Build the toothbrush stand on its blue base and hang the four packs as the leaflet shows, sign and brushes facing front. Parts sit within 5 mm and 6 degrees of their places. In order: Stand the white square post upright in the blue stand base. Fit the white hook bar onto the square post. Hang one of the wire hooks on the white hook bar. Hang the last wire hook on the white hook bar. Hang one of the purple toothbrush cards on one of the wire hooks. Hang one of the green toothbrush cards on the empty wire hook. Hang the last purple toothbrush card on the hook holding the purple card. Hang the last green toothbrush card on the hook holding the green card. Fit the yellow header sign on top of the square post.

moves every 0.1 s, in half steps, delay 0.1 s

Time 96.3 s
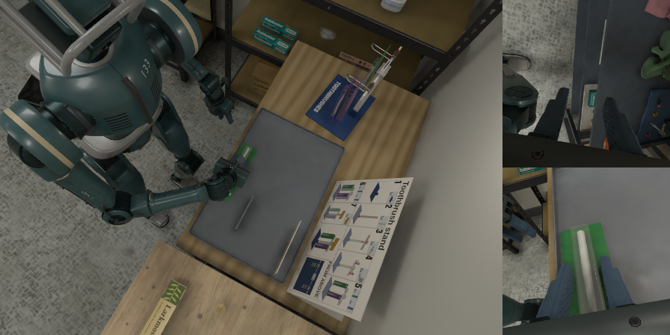C569 R513780361535564568589501454029e420753309 L497813417528595486578469446040e427733468

R500500500500500500497
hold
R500500500500500500497
hold
hold
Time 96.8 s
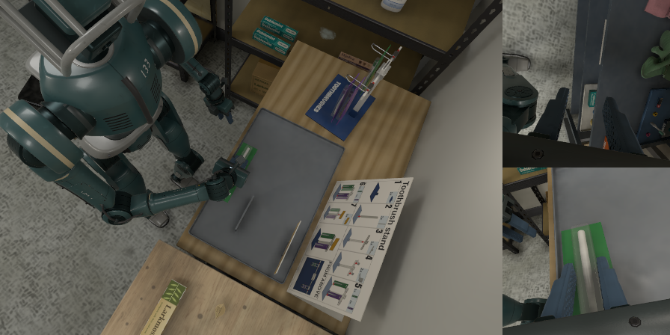C569 R513780361535564568589501454025e420753309 L497813417528595486578469446040e427733468

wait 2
R500472500
R500448500
R502446498
R500464500
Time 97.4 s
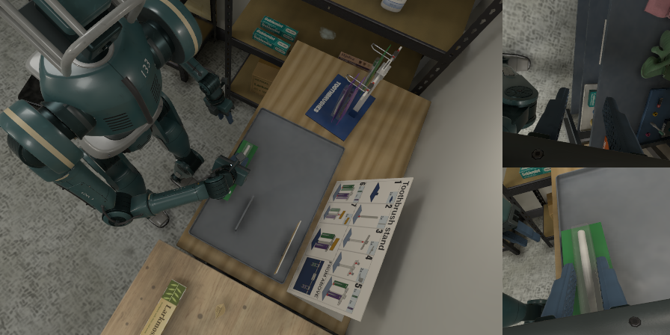C569 R513772361535564568589501454025e421752307 L497813417528595486578469446040e427733468

R500480500
hold
hold
hold
B500501502
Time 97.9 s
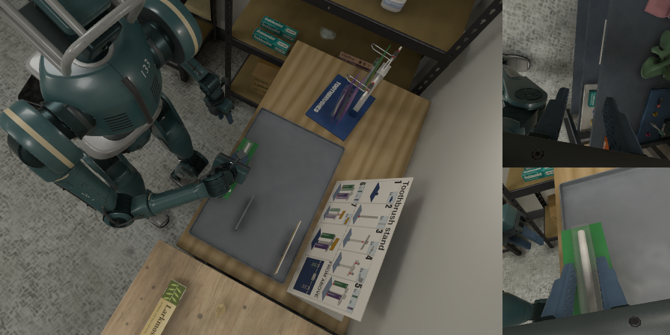C569 R513770361535564568589501454025e422752307 L497813417528595486578469446040e427733468

B501503508
B502507518
B504511528
B505515537
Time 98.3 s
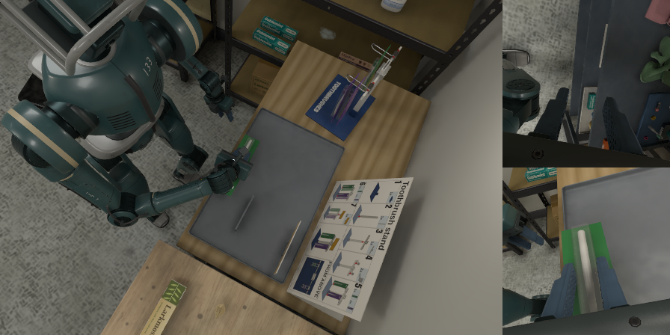C569 R516770367532564570591501458025e428752309 L497813422528595487581469449040e425733470

B506519546
B506522554
B507524561
B508527566
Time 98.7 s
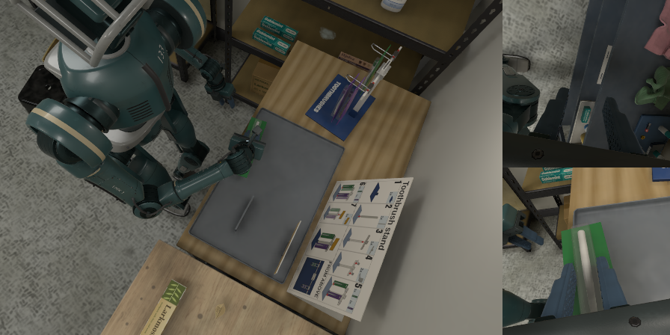C569 R525770388521564574596501473025e446752317 L497813440530595492587469462040e419733476

B508529572
B508531577
B508532579
B509533580
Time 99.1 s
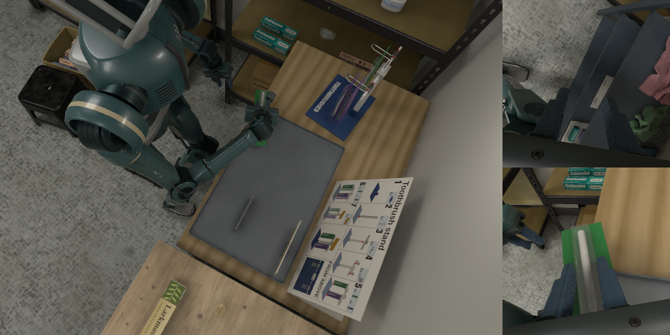C569 R531770421503564577600501495025e471752334 L493813465531595498594469483040e408733483

B509533582
B509533583
B509533581
B508532579
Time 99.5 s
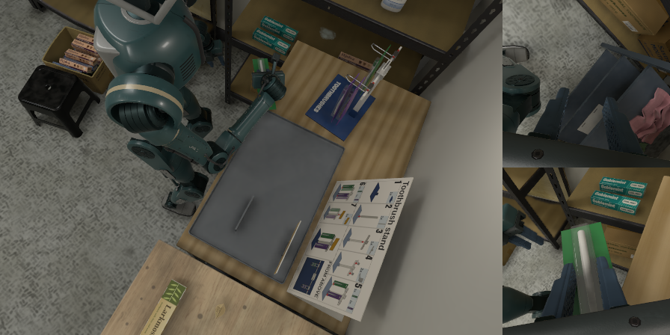C569 R530770457485564575598501520025e492752358 L482813491530595506595469506040e395733487

B508530574
B508527569
B507525563
B506523557
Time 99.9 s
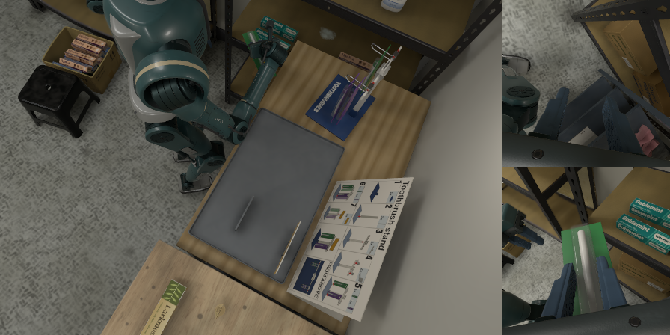C569 R522770487469564570592501540025e505752382 L467813510528595512592469526040e383733488

B506521551
B505517542
B504513533
L500500498 B503509524
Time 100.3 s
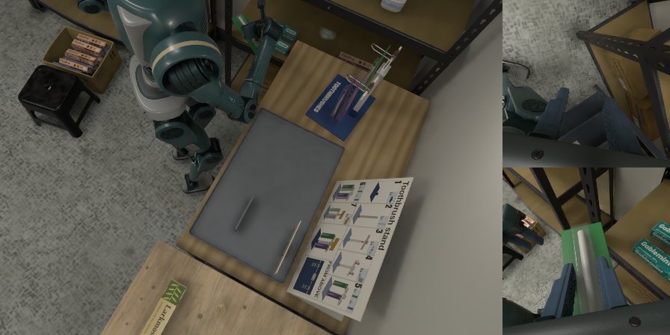C569 R513770504460564566586501551025e511752398 L456813520527595516587469538040e376733488

B502506515
hold
hold
hold
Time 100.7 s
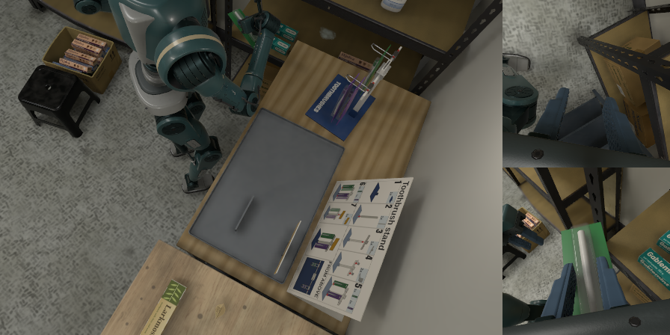C569 R511770508459564565585501553025e512752402 L454813522526595517586469540040e374733487

hold
hold
R515492492
R532484482496500498500
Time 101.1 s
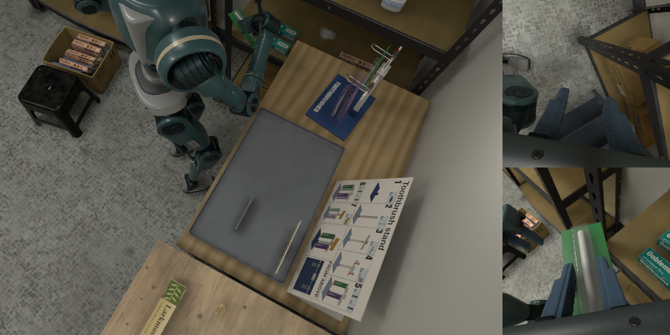C569 R512769507459564565585501553025e512752401 L454813522526595517586469540040e375733487

R556484473487498488500
R575490465478494479500
R596490456467490470500
R612488445460490465500
